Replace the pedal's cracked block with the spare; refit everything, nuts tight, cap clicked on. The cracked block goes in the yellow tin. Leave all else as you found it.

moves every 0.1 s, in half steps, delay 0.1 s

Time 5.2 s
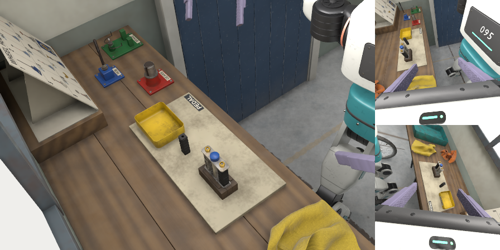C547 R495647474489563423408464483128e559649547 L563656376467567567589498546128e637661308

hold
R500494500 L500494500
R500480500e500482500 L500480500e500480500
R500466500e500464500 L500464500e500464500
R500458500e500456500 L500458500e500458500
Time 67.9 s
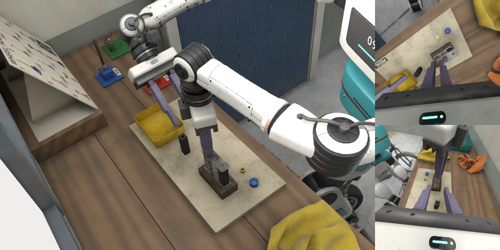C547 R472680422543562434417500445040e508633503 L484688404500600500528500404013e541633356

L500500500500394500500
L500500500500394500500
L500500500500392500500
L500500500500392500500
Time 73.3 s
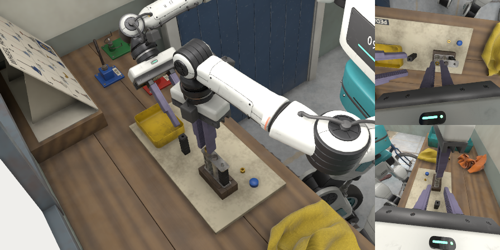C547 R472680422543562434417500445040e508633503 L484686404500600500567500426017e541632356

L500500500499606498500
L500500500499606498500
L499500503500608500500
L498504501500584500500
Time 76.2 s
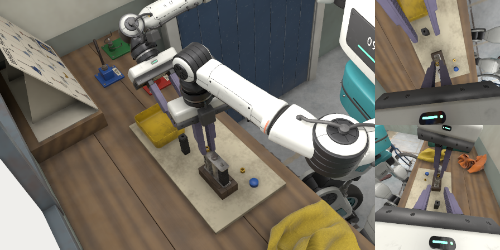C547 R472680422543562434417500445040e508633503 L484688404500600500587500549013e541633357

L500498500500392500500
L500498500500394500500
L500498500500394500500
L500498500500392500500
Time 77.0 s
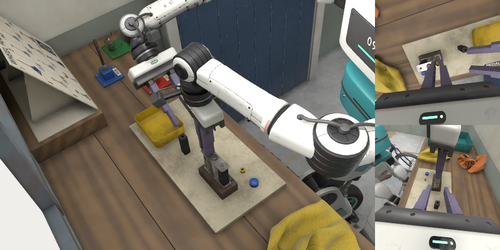C547 R472680422543562434417500445040e508633503 L484688404500600500447500585013e541633356

L500498500500394500500
L500498500500392500500
L500498500500392500500e498506501
L500498500500416500500
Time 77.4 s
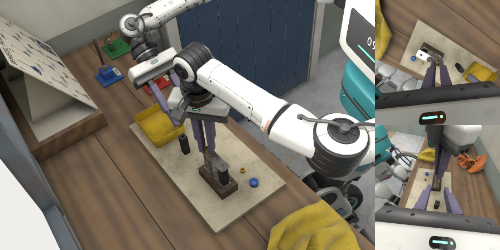C547 R472680422543562434417500445040e508633503 L484688404500600500402500520013e541633356

L500500500500460500500
hold
hold
L500500500500500500510
L500500500500500500504
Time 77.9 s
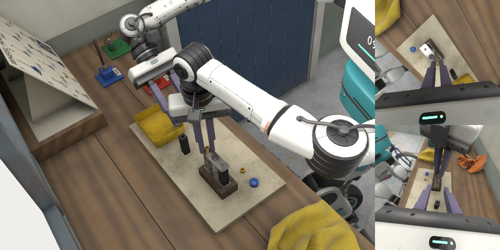C547 R472680422543562434417500445040e508633503 L484688404500600500400500493013e541634356

hold
hold
hold
hold
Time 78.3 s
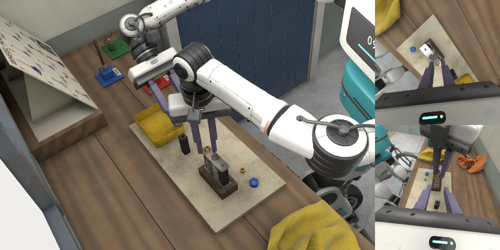C547 R472680422543562434417500445040e508633503 L484688404500600500400500493017e541634356

L500498500
L500492500
L500488500500508500500
L500492500500544500500
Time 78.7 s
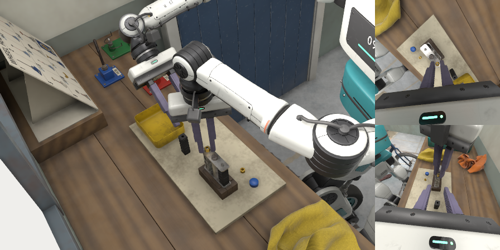C547 R472680422543562434417500445040e508633503 L484687404500600500400500493017e541633356

L500496500500584500500
L500500500500604500500
L500500500500608500500
L500500500500606500500
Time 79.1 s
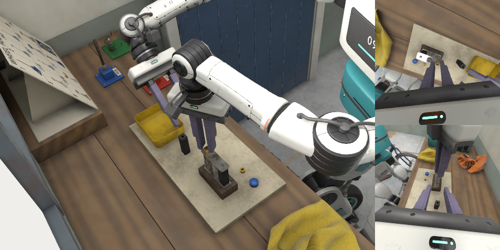C547 R472680422543562434417500445040e508633503 L484686404500600500415500553017e541633357

L500500500500606500500
L500500500501608502500
L500500500501608502500
L500500500500606500500
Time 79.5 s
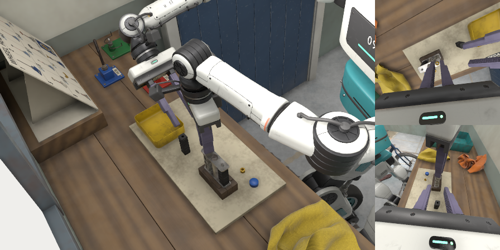C547 R472680422543562434417500445040e508633503 L484686404500600500479500598017e541632357

L500500500500606500500
L500500500500608500500
L499500498500608500500
L500500500500608500500
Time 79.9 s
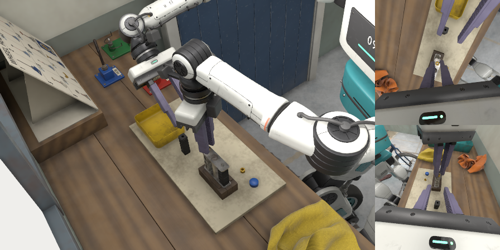C547 R472680422543562434417500445040e508633503 L484686404500600500556500583017e541632357

L500500500500608500500
L500500500500606500500
L500500500500606500500
L500500500500608500500
